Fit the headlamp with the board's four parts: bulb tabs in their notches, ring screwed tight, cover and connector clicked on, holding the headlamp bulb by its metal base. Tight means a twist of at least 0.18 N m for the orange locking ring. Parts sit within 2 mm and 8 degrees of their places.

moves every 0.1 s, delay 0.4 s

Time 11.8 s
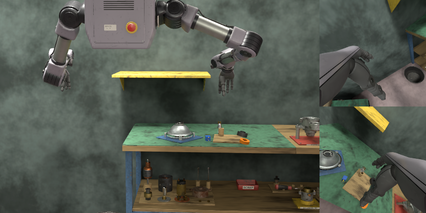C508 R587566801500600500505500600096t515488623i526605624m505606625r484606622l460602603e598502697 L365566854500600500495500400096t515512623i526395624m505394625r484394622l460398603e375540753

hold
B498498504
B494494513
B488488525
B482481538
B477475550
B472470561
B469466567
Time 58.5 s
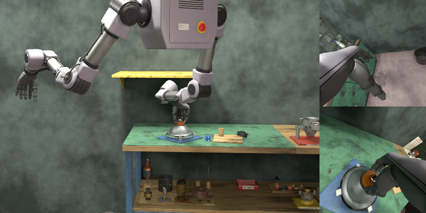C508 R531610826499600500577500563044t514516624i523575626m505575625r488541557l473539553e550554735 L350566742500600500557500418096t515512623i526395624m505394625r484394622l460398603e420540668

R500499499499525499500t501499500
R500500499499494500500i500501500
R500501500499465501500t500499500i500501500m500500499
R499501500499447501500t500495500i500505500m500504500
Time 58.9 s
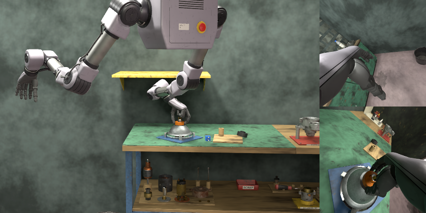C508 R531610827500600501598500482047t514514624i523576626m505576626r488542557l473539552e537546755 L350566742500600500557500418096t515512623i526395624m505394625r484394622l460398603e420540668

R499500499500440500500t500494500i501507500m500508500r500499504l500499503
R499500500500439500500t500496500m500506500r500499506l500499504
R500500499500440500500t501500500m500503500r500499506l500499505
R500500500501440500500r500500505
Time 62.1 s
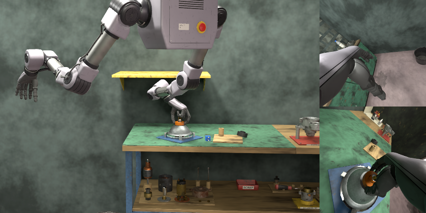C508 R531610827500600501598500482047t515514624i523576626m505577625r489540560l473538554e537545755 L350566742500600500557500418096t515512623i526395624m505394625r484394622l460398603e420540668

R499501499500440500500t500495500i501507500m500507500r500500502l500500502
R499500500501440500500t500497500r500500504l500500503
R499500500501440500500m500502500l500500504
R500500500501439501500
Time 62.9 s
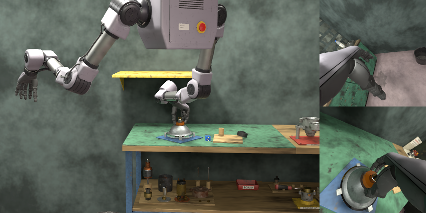C508 R531610826501600499562501579060t515509624i524584626m505584625r489540565l473538558e549554736 L350566742500600500557500418096t515512623i526395624m505394625r484394622l460398603e420540668

R500499500500439501500t500505500i500496500m500495500
R499498501501452502500t500505500i500496500
R499498501501477502500t500504500i500495500m500495500
R499499500500493502500t500499500i500495500m500495500
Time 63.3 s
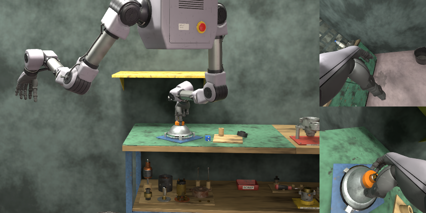C508 R531611826502600499479501598059t515509624i524584626m505584625r489540566l473538559e568556729 L350566742500600500557500418096t515512623i526395624m505394625r484394622l460398603e420540668

R499499500i500495500m500495500
Ri499494500m500500501
R500500500499513500500i499494500m500501500
R501501500499536499500t501509499i500496499m500496499r500500499
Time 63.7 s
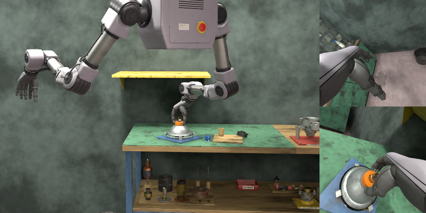C508 R531610826501600500432500573050t514513624i523579626m505578625r489540566l473538559e581553736 L350566742500600500557500418096t515512623i526395624m505394625r484394622l460398603e420540669

R500501500500547499500t501518498i499492498m500491498r500500497l500500498
R500501500501543500500t502524496i499488497m500488497
R500500500501535500500r500500497l500500497
R500500500500531499500t503524496i499486498m500487497r500500497
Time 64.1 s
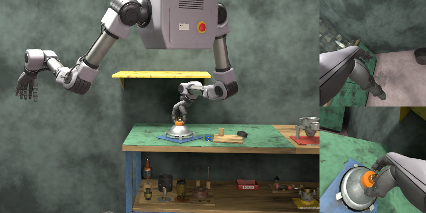C508 R531610826500600499442501581049t514512624i523575626m505577626r489540566l473538559e581553736 L350566742500600500557500418096t515512623i526395624m505394625r484394622l460398603e420540668

R500500500500530499500l500500498
R500500500500531499500r500500497l500500498
R501501500500531499500
R501501500500531499500t505524496i499487497m500487496r500501497l500501498
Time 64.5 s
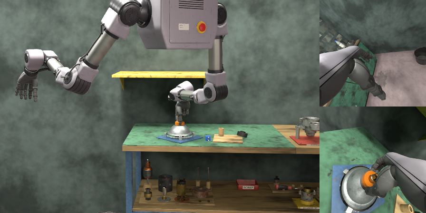C508 R531610826500600499498501600044t514515624i523574625m505575625r489540562l473538557e568556729 L350566742500600500557500418096t515512623i526395624m505394625r484394622l460398603e420540668

R501500499500531500500
R501500499500532500500t508524496r500501498l500501498
R500500499500491500500
R500500499t511524496r500501499l500501498
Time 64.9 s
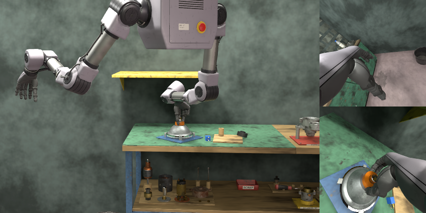C508 R531610827500600500541500591044t511515624i523573626m505575626r489540559l473538554e557556730 L350566742500600500557500418096t515512623i526395624m505394625r484394622l460398603e420540668

hold
Rt502524495m500489496r500501499l500501499
hold
Rt501515498i499492499m500493498
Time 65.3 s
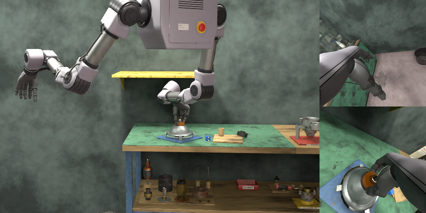C508 R531610827500600500550500587044t515514625i523574626m505574625r488541557l473539552e553555733 L350566742500600500557500418096t515512623i526395624m505394625r484394622l460398603e420540669

R499499501t500502500i500499500m500499500
Rt501499500i500501500m500500501r500500501
Rm500501500
R499499500t501500500i500501500
Rt500499500i500501500m500501499
Rt500496500i500504500m500504500
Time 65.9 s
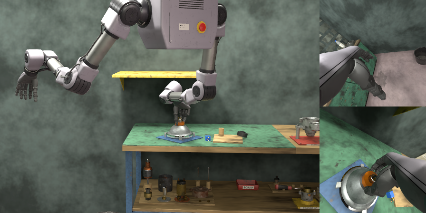C508 R531610827500600500549500587047t516513625i523575626m505575626r488542556l472540551e555556731 L350566742500600500557500418096t515512623i526395624m505394625r484394622l460398603e420540668

Rt499494500i501508500m500509500r500498504l500498504
R500496500t499492500i501511500m500511500r500498506l501498505
R500487500t499495500r500498506l501498506
R505480501t499500500i500502500m500501500r500499505l500499504
R519479502499501501500t499499500i500502500m500502500l500500503
R535485503498503502500t499497500i500504500m500504500r500500502
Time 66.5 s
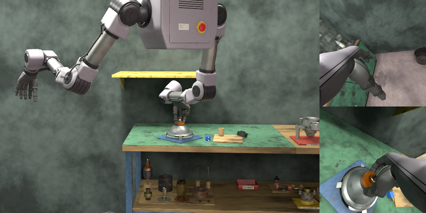C508 R531610827500600500549500587056t516509625i523580626m505580626r488542557l472539552e554556731 L350566742500600500557500418096t515512623i526395624m505394625r484394622l460398603e420540668

R548497504498504503500t500497500l500500501
R556506505497504504500r500500501
R559508505497504504500
R559506505498504504500
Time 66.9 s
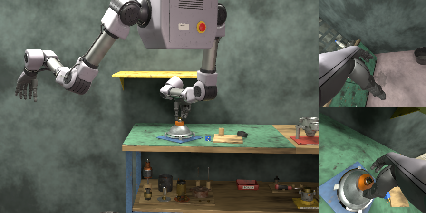C508 R534603827499600500550501587066t515505625i524587626m505587626r489540565l473537558e558556732 L350566742500600500557500418096t515512623i526395624m505394625r484394622l460398603e420540668

R559506504498504504500
R557506505498504504500
R558506505498504504500
R558506505498504504500
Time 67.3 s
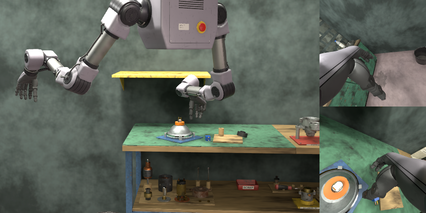C508 R556604829494600496554507584073t515503625i525591626m505591625r489540566l473537559e580553735 L350566742500600500557500418096t515512623i526395624m505394625r484394622l460398603e420540668

R558507505498504504500
R558509505498504504500
R558512504499504504500
R554514504499504504500
